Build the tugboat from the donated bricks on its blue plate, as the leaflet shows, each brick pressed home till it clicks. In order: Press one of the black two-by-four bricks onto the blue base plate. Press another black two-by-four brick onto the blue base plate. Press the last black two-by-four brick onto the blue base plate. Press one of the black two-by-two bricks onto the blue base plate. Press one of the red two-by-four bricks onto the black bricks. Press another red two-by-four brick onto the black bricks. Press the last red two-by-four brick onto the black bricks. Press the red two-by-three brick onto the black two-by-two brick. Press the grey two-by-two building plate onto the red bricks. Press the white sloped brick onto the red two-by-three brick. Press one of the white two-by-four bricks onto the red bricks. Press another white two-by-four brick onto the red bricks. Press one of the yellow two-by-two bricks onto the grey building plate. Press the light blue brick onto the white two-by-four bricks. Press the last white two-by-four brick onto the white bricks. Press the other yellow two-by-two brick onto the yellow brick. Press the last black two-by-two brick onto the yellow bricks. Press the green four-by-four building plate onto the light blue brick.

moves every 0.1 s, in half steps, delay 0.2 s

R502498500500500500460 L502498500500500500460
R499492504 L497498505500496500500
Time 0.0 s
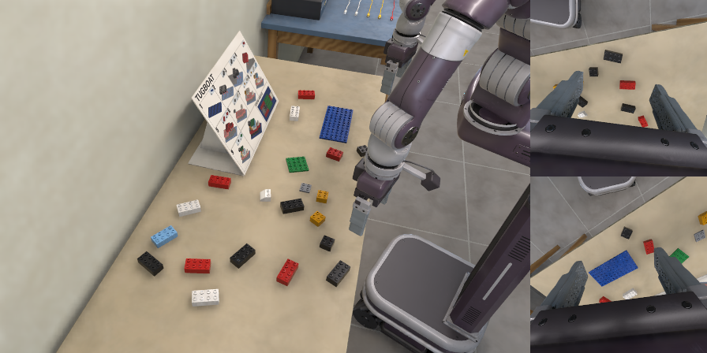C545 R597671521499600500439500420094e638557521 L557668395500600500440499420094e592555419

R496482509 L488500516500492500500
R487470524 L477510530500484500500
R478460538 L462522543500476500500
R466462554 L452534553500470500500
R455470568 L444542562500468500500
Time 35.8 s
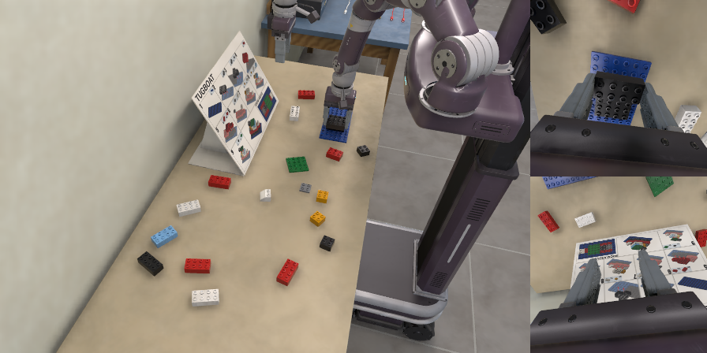C545 R517664547500600500473500404054e573566549 L566726545500600500403500526062e578604522

hold
L501500498
L501504498
L501508498
L500510500
L500514500
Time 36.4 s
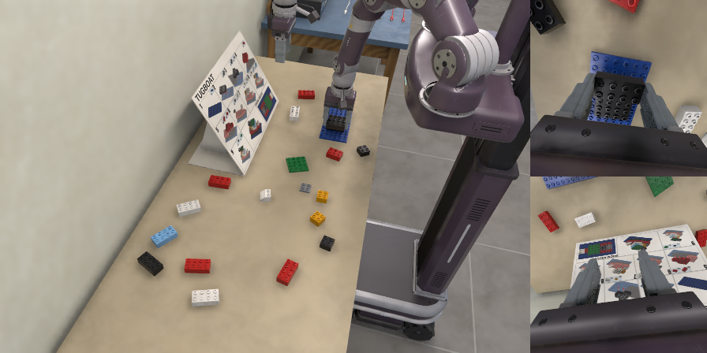C545 R517664547500600500473500404054e573566549 L566727545500600500403500526062e578605522

L502516501
L503518499
L503516502
L502512501
L502508501
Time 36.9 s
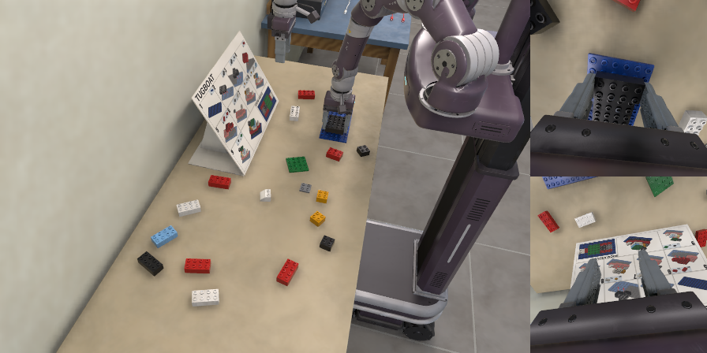C545 R517664547500600500473500404054e573566549 L566731545500600500403500526062e578609523

L501504498
hold
L501500498
hold
hold
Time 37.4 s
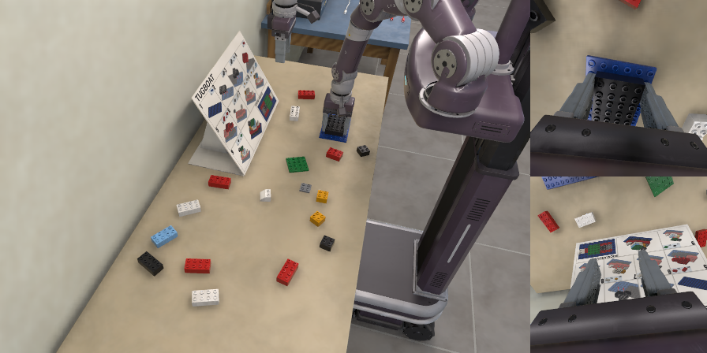C545 R517664547500600500473500404054e573566549 L566733545500600500403500526062e578611523

L501506498
L501512498
L501516498
L501520498
hold
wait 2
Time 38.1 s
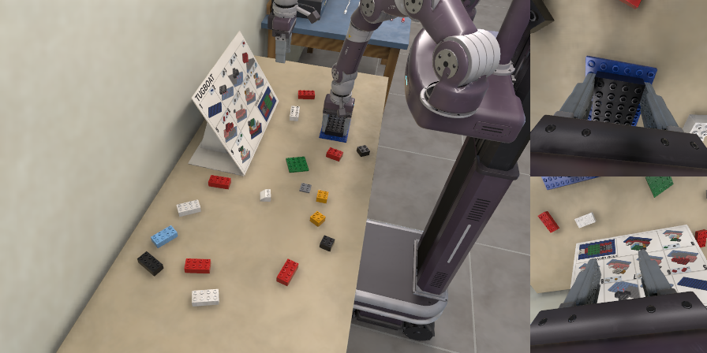C545 R518664547500600500473500404054e573566549 L566734545500600500403500526063e577612523

L501510498
L501506498
L501502498
L501500498500500500510
hold
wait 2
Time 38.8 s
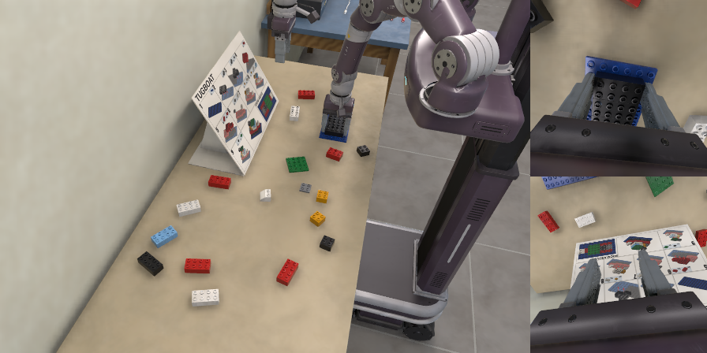C545 R517664548500600500473500404054e573566549 L566734545500600500403500526073e577612523

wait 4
L501498498
L502498497
hold
hold
hold
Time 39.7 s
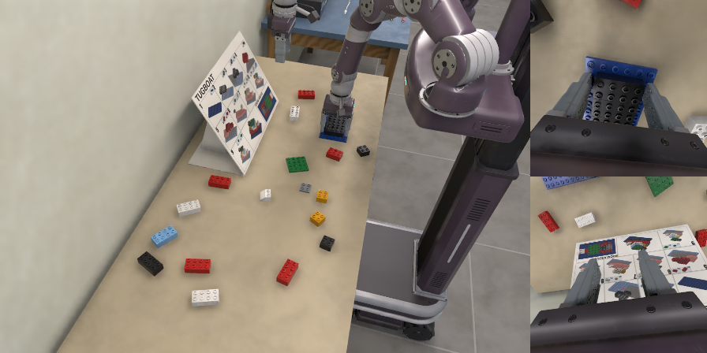C545 R517664547500600500473500404054e573566549 L566734545500600500403500526072e577612523

L501482498
L498464496
L489458481500502500500
L479460460500504500513
L463470437500506500500
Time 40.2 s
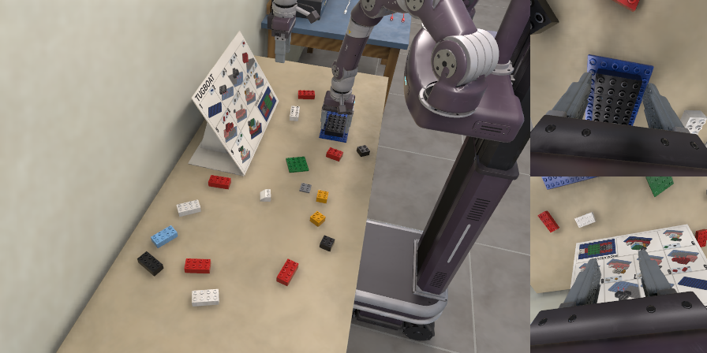C545 R517664548500600500473500404054e573566549 L564728543500600500404500526072e577606522

L450480416500508500500
L444488407500510500500
L443492405498510499500
L443494405497510501500
L443494405499508502500
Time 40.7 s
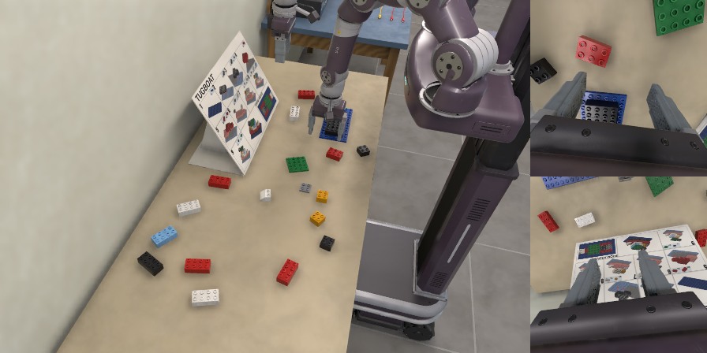C545 R517664547500600500473500404054e573566549 L553723525500600501406500533085e567599512

L443496405500508500500
L442498406499510502500
L443498405499510502500
L443498405499508502500
L441498405497510501500
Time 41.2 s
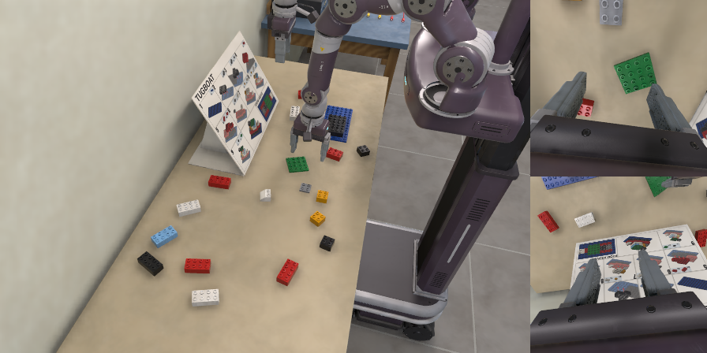C545 R517664547500600500473500404054e573566549 L537723499500600501409500541085e553597493

L441498405497510501500
L442498406499508502500
L442500406499508502500
L443500405499510502500
L441498405499510502500
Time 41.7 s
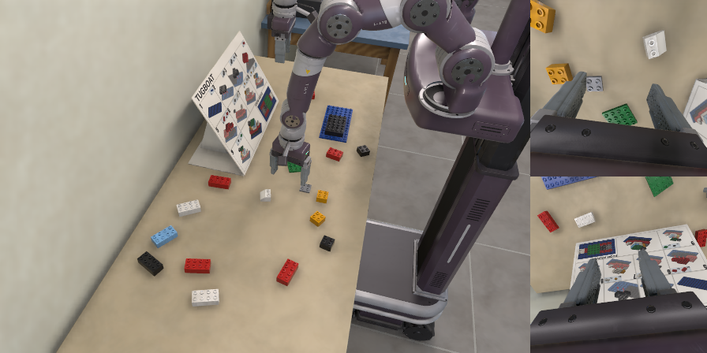C545 R517664547500600500473500404054e573566549 L521722474500600501413500549085e544598472

L441498405497510501500
L442500406497510501500
L442500406499508502500
L442500406499508502500
L443502409497510501500
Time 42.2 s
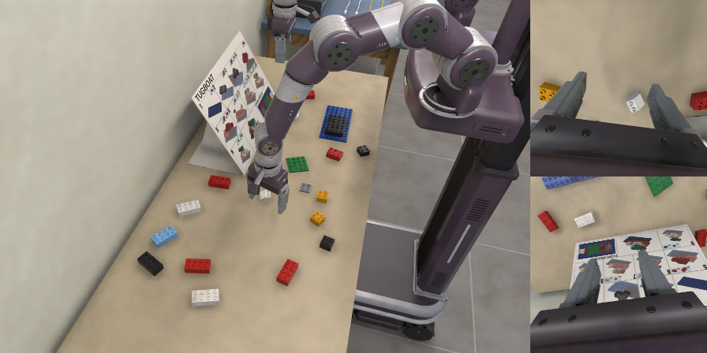C545 R517664547500600500473500404054e574566549 L505723448501600501417500556085e539603453

L445504413497510501500
L453506426499508502500
L466510443
L478512464498502503500
L491512482498502503500
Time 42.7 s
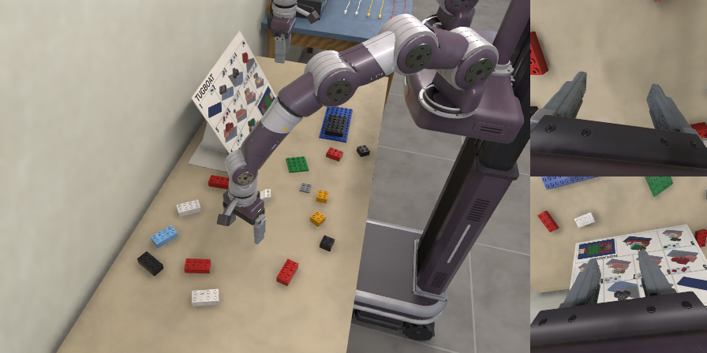C545 R517664547500600500473500404054e574566549 L490724424501600501422500563085e537618438

L496508495
hold
hold
hold
hold
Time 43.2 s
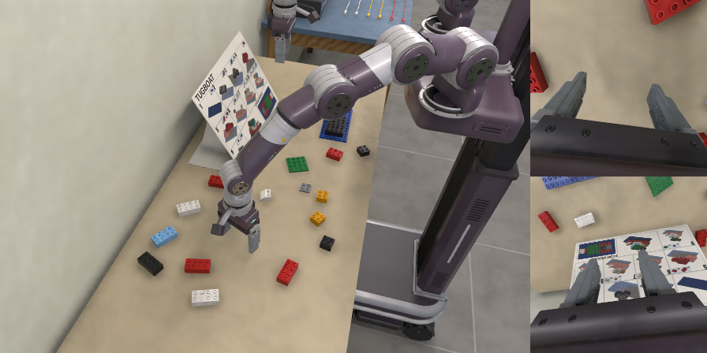C545 R517664547500600500473500404054e574566549 L489727422500600500423500563085e537621437

hold
hold
L502496504
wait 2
L502496501
hold
B503501500
B511506500
B523512500
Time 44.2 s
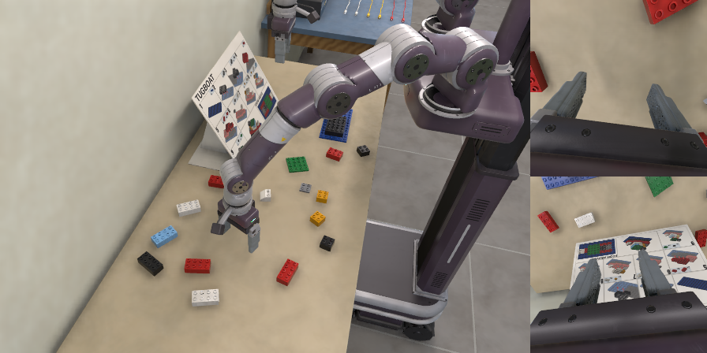C545 R517664547500600500473500404054e574566549 L489726422500600500423500563085e537621437

B535517499
B544521499
B551525499
B555527499
B555527499
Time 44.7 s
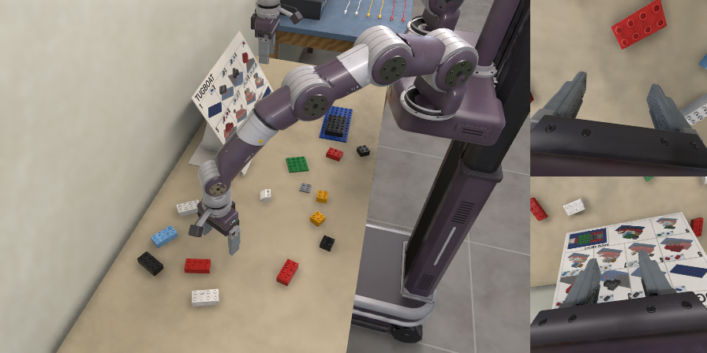C545 R502664544500600500473500404054e558566546 L473726419500600500423500564085e522621435

B553526500
B549524500
B541520499
B531516499
B519510500
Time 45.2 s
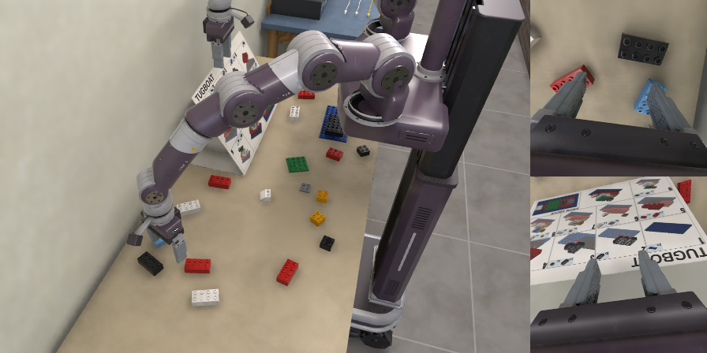C545 R470664538500600500473500404054e527566540 L441727414500600500423500564085e490621429

hold
hold
hold
hold
hold
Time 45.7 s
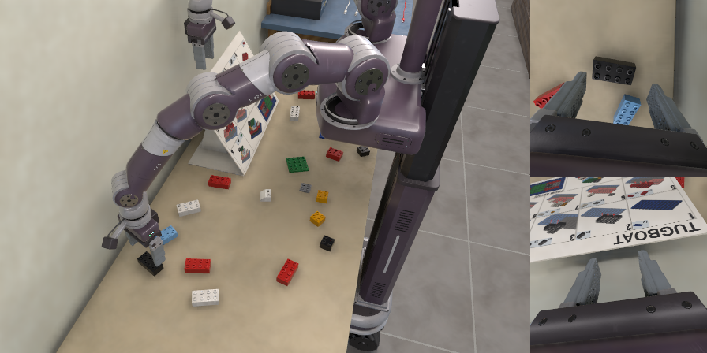C545 R461664537500600500473500404054e517565538 L431726412500600500423500564085e480620427

hold
hold
hold
hold
hold
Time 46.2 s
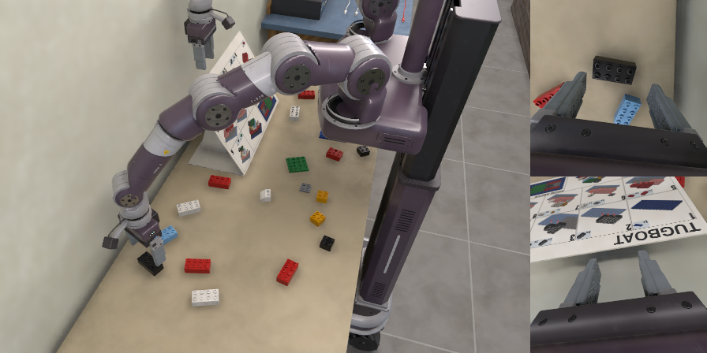C545 R460664537500600500473500404054e517566538 L431727412500600500423500564085e480621427

L502502497
L504508491
L505516489
L507524490
L506530494
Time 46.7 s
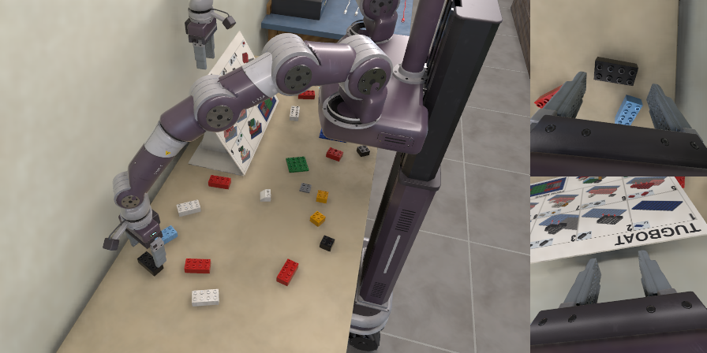C545 R461664537500600500473500404054e517566538 L432727411500600500423500564085e480622426

L503530499
L502522501
L502510501499500502466
L502502501
L503500502
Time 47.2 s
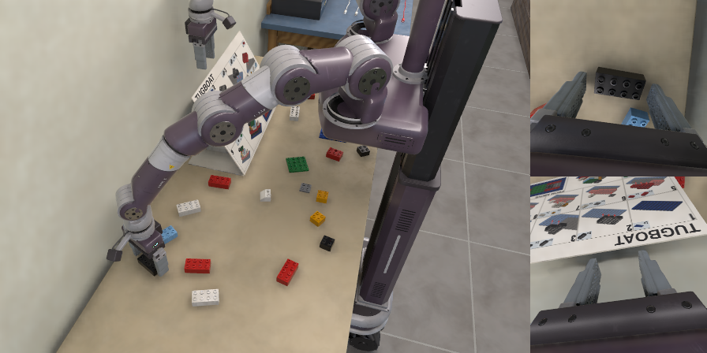C545 R461664537500600500473500404054e517566538 L432735409500600500423500564085e481631426

hold
hold
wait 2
L503484502
L505466503500498500500
L510450514500494500500
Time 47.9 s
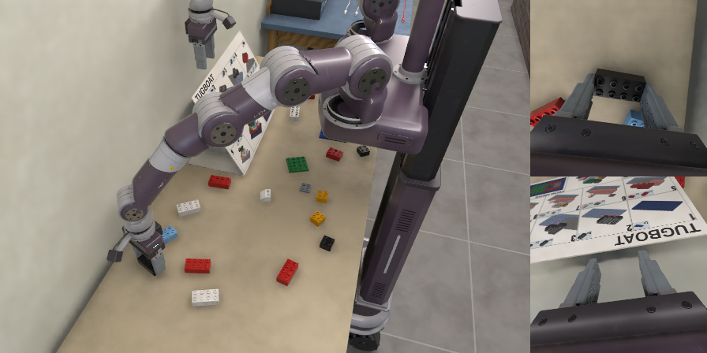C545 R461664537500600500473500404054e517566538 L432735410500600500423500564062e481630426

L522448529501488498500
L538452551501478498500
L555462572499470497500
L565470583499466497500
L567476587501464498500
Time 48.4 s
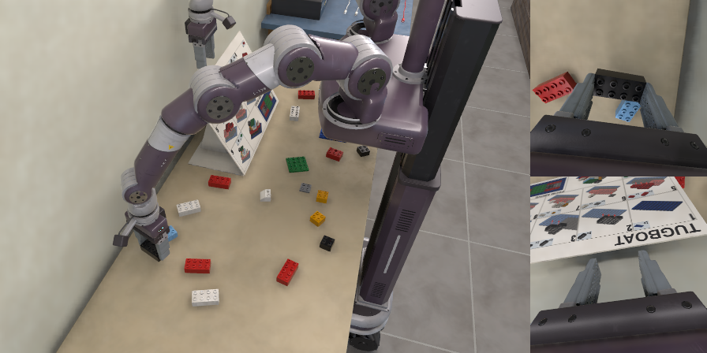C545 R461664537500600500473500404054e517566538 L436725416499600500417499556062e481615428

L568478586501468498500
L568480586501474498500
L569482584501484498500
L571484585
L571484585
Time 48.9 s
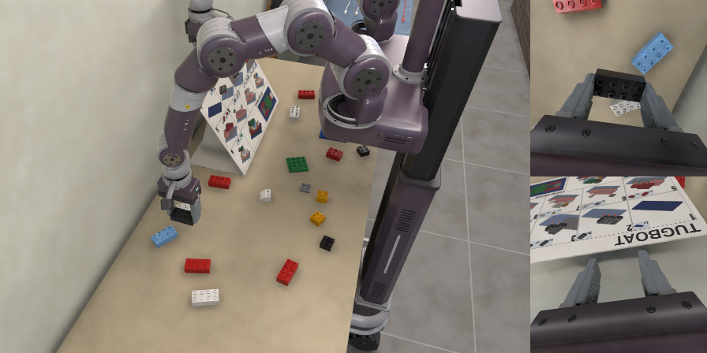C545 R461664537500600500473500404054e517566538 L455719440499600500404500528062e485597445

L571486585
L568488586
L567488587
L563490590
L562494591500500500500
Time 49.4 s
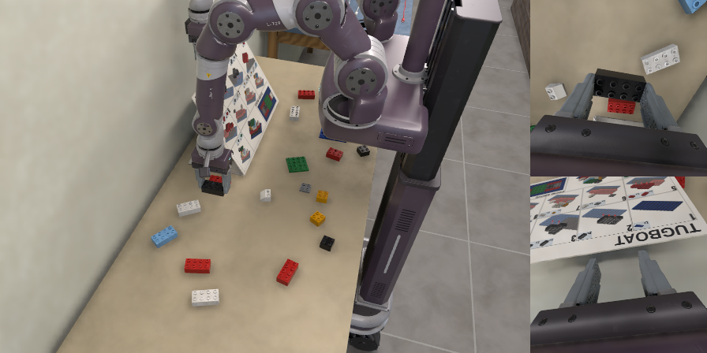C545 R461664537500600500473500404054e517566538 L473715463499600500404500527062e491590462

L558496593
L554498596
L553500597
L550500598
L547502600
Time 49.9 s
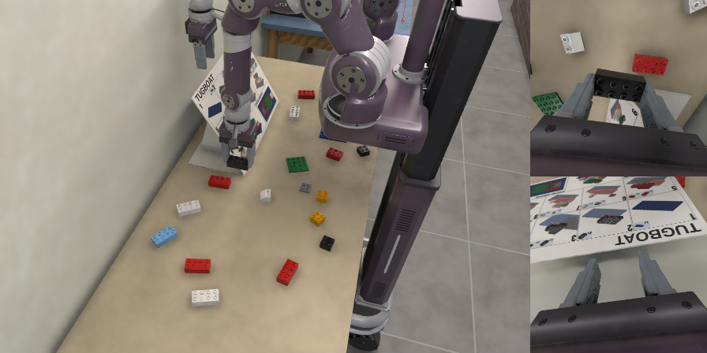C545 R461664537500600500473500404054e517566538 L487714485500600500404500526062e499588479

L545504602
L543506602
L543506602
L540506603
L540508603
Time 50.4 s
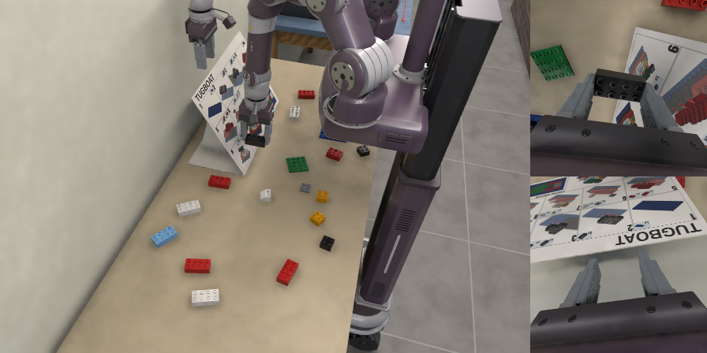C545 R461664537500600500473500404054e517566538 L499715512499600499404500526062e512591499

L537508604
L537510604
L537512601
L534514594
L527514580
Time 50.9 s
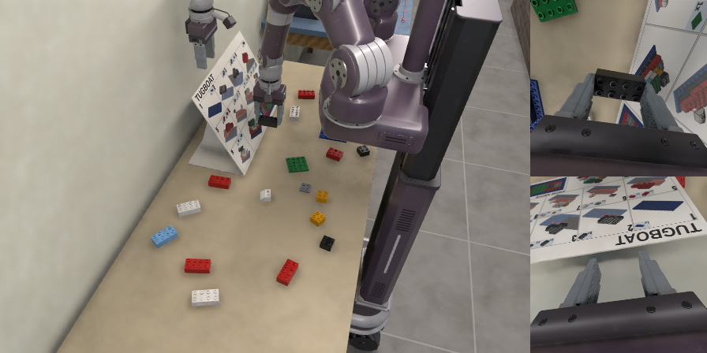C545 R461664537500600500473500404054e517566538 L509718540500600499404500526062e523598512

L521514562
L514514540
L509512523
hold
L502500501
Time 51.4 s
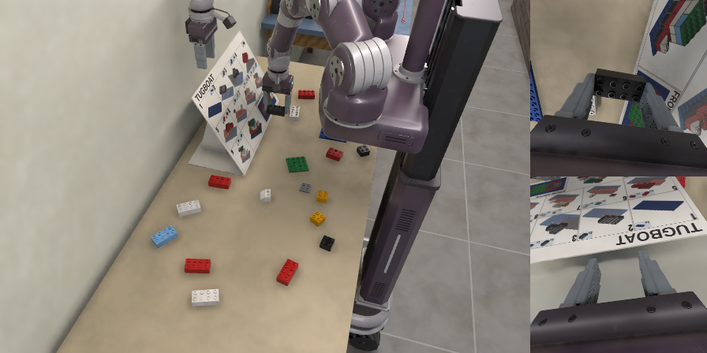C545 R461664537500600500473500404054e517566538 L516722559500600500404500526062e529609520

hold
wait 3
L502500497
L501500496
hold
hold
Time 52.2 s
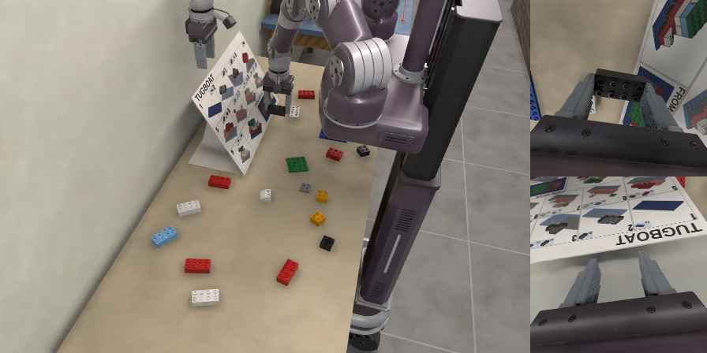C545 R461664537500600500473500404054e517566538 L516723560500600500404500526062e530610520

hold
B497499500
B489495500
B477489500
B465483500
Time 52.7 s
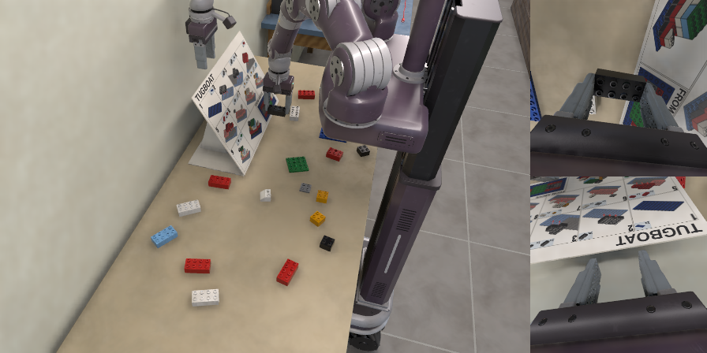C545 R461665537500600500473500404054e517566538 L516723560500600500404500527062e530610520

B455479500
B449476500
B445474500
B444473500
B446474500
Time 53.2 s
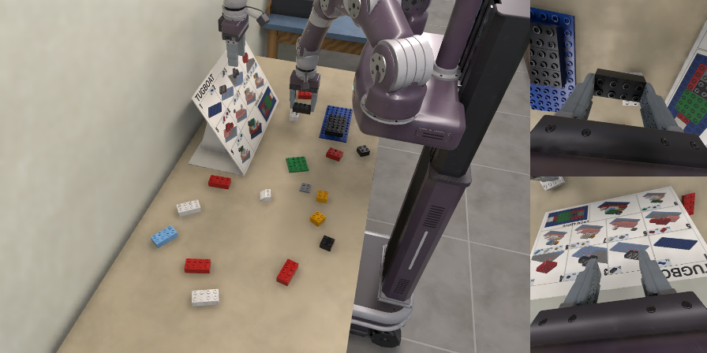C545 R487664541500600500473500404054e539565542 L541723564500600500404500527062e552609524

B452477501
B459480501
B468485500
B480491500
hold
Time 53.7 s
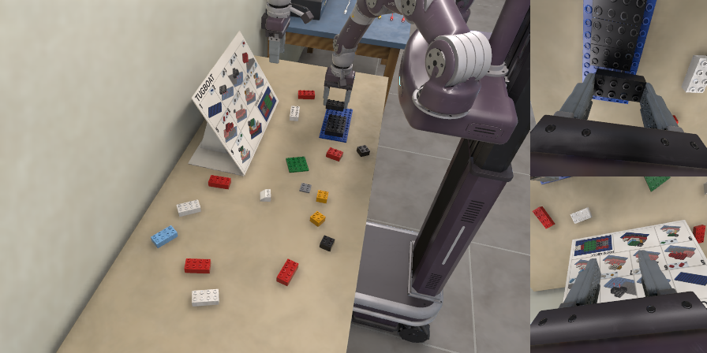C545 R515664546500600500473500404054e568566547 L570723569500600500404500526062e581610529

hold
hold
hold
hold
hold
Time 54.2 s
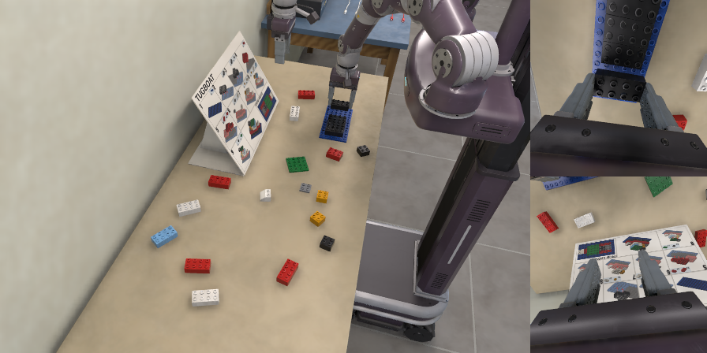C545 R517665547500600500473500404054e574566548 L572723569500600500404500526062e586610530

hold
hold
L498500499
L497506501
L497512501
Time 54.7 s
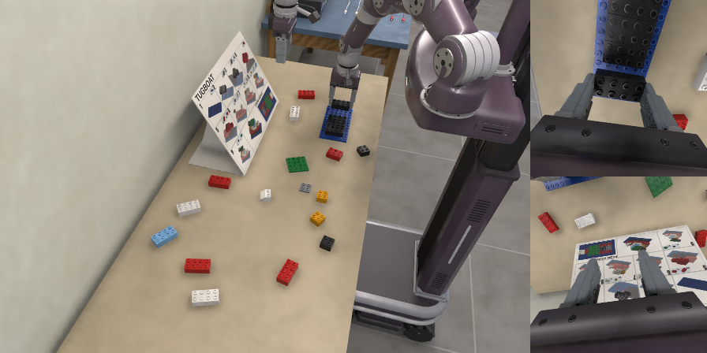C545 R518664547500600500473500404054e574566548 L573723569500600500404500526062e586610530

L499514502
L500512500
hold
L501500498500498500500
hold
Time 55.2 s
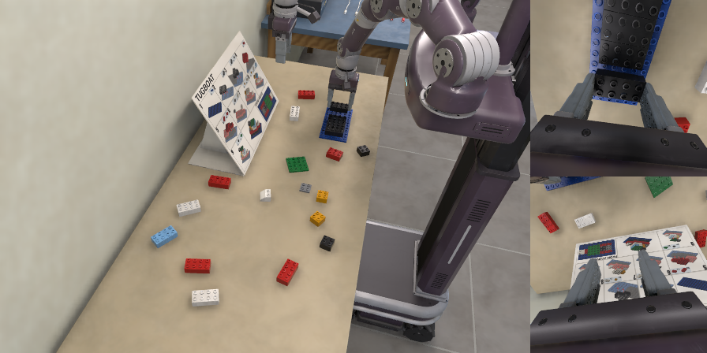C545 R518664547500600500473500404054e574566548 L572726570500600500404500526062e586613530

hold
L502504497
L502508497
L501510498
L500510500
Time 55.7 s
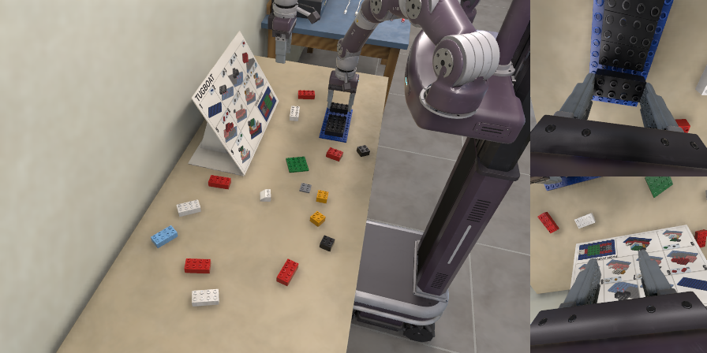C545 R518664547500600500473500404054e574566548 L572727570500600500403500525062e586614530

L501514498
L501516496
L501516496
L501514496
L501510496
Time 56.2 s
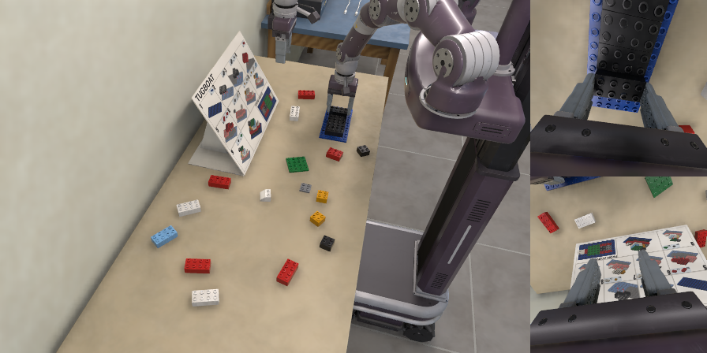C545 R518664547500600500473500404054e574566548 L572731570500600500403500525062e586618530

L502506497
L501504498
hold
hold
hold
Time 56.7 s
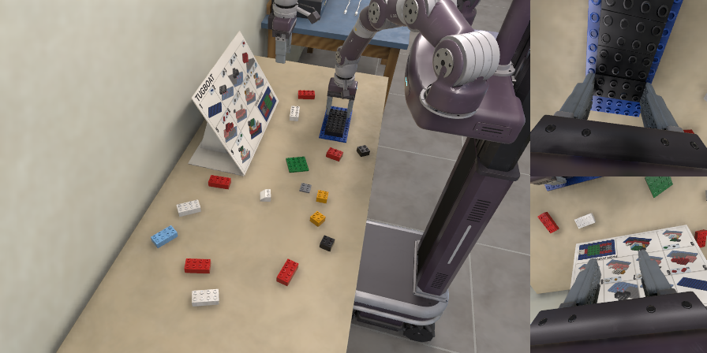C545 R518664547500600500473500404054e574566548 L572733569500600500403500525062e586620530

L501508498
L501512498
L501516498
L501520498
L501520498
hold
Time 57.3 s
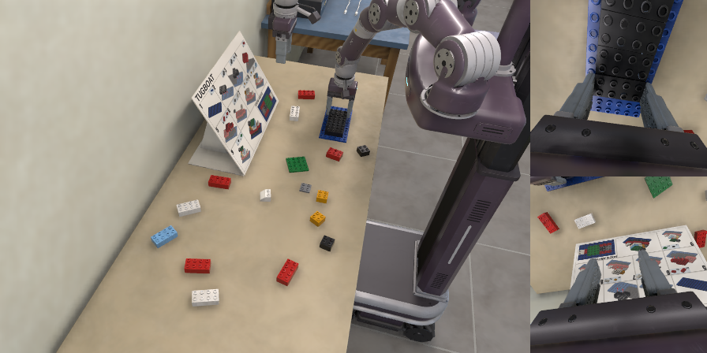C545 R518664546500600500473500404054e574566548 L572734569500600500403500525062e586621530

hold
L501510498
L501506498
L501504498
L501502498500500500510
L502500497
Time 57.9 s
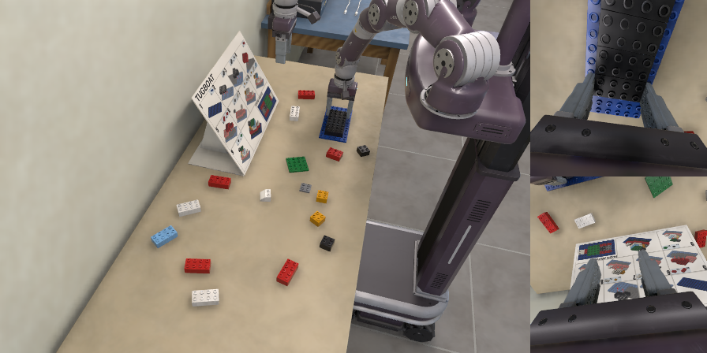C545 R518664547500600500473500404054e574566548 L572734569500600500403500525062e586621530

hold
hold
hold
hold
L501480498
L499464494
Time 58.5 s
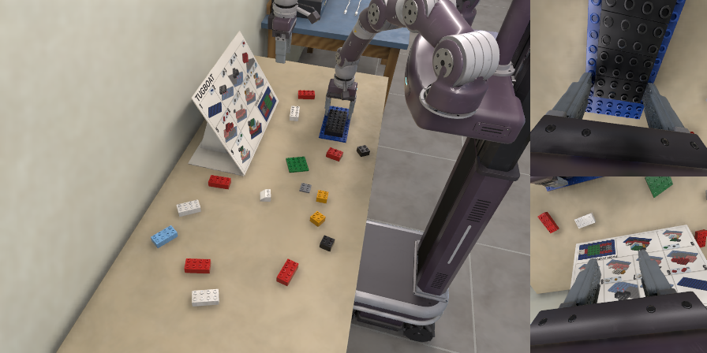C545 R518664547500600500473500404054e574566548 L572734569500600500403500525072e586621530

L492458476502502501500
L485462450500502500481
R502498497 L477470422500502500500
L471480402500504500500
L468488392498504499500
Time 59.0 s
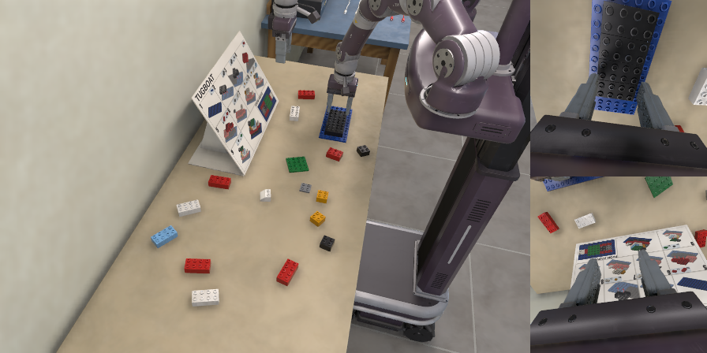C545 R518664547500600500473500404054e574566548 L569726562500600501404500526053e584611528

L467492390497504501500
L467494390497506501500
R504498498 L467494390
R516500494500496500500 L466496391500504500500
R529506488500492500500 L466498391500504500500
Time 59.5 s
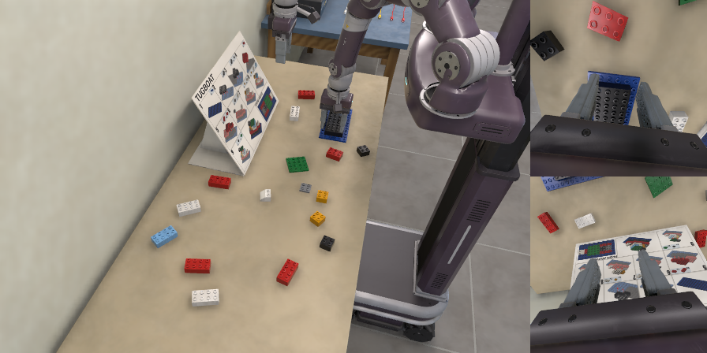C545 R518664547500600500473500404054e574566548 L560723534500600501405500531053e574600517

R550518483500488500500 L467498390499506502500
R565532478501486498500e509492497 L469498391e465496419
R576544476501482498500e513490484 L469498391498504499500e475500407
R581552472500480500500e512496482 L468498392498504499500e479502405
R581556472500480500500e508504481 L466498391500504500500e474500409
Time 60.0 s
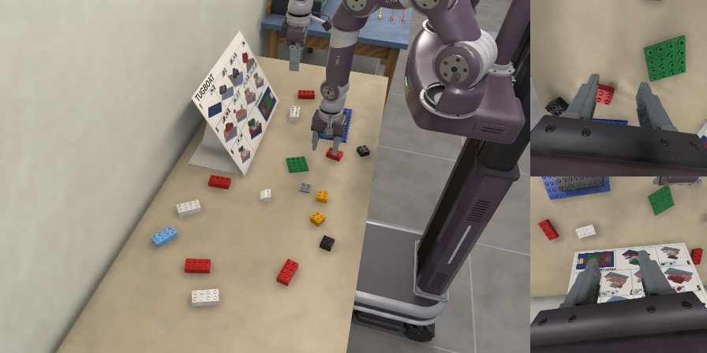C545 R529670543500600500482500402054e577563546 L551723504500600501406499535053e562597499

R580558474500480500500e501506488 L466498391500504500500e472500412
R577560474500482500500e496506488 L465498393500506500500e475502411
R577564474498482499500e493512486 L468500393e477502411
R577566474498482499500e492518487 L469500391499504502500e481504413
R576566476500482500500 L466500391499504502500
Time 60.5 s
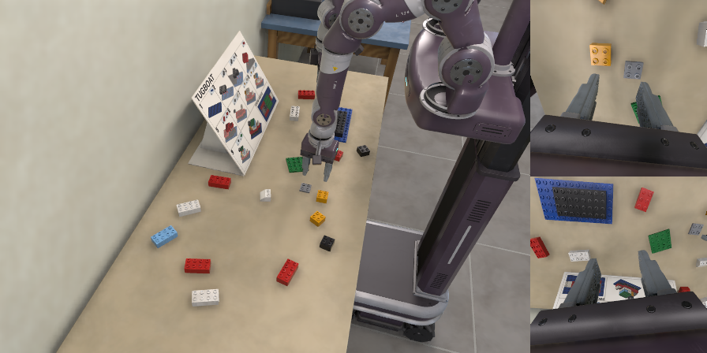C545 R550686535500600500501500400054e578564540 L542722475501600501408500539053e555597474

R575566478500482500500 L466500391497504501500
R573566476500482500500 L467500390497504501500
R573568476500482500500 L466498391497506501500
R572568478500482500500 L466498391
R568566480498484499500 L466500391497504501500
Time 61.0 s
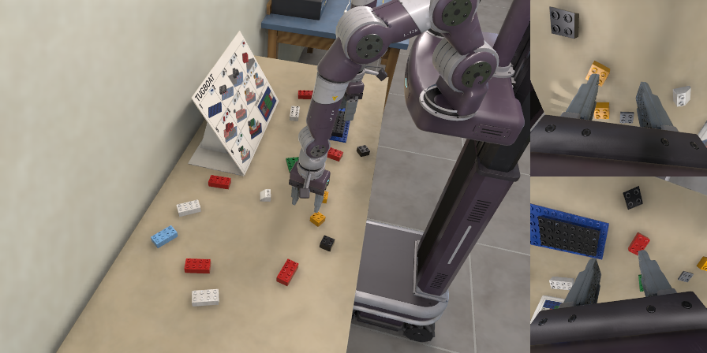C545 R572707528500600501520501402054e574580528 L532723443500600501410500543053e552598447

R563562481498484499500 L466500391497506501500
R550556485499488502500 L467502394
R535546490499492502500 L468504400499504502500
R522532495 L474506413
R511520498498498499500 L480510432497502501500
